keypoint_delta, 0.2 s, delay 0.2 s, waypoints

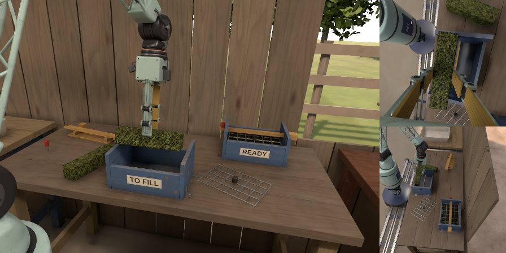R -126 344 848, -3 98 -19, 19 20 96, 57. Base. Camera 580, 2 37 93, 100 -4 0

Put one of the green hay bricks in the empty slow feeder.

R500517499501500505499498496 B500499500
